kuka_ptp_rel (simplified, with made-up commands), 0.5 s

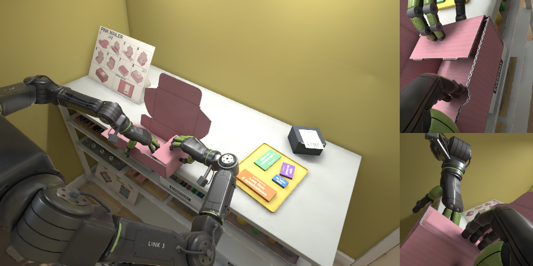R joints 37 35 -33 75 121 -73 -82, 487 -117 891, 3 65 -76, 1 76 65, 42, tips 16 23 124, 21 79 125, 4 81 125, -13 76 121, -28 76 109. L joints 67 34 -86 111 51 -61 36, 428 21 842, -6 5 -100, -70 71 8, 96, tips 15 8 123, 21 -104 125, 4 -107 126, -13 -107 122, -28 -104 102. Torso joints 410. Base. Camera 6 -512 1565, 63 40 -67, 58 -81 7

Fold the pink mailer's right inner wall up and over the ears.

R: PTP_REL {A1 8.45, A2 1.48, A3 -10.82, A4 7.60, A5 -17.85, A6 2.47, A7 17.12}
R: GRIP(37.9)
L: PTP_REL {A1 0.02, A2 0.06, A3 0.03, A4 -0.22, A5 0.24, A6 0.17, A7 -0.27}
L: GRIP(88.2)
L: SET_thumb({thumb_x 0.1, thumb_y 3.8, thumb_z 0.6})
SET_base({forward 0.0, left -0.1, turn_left -0.05})
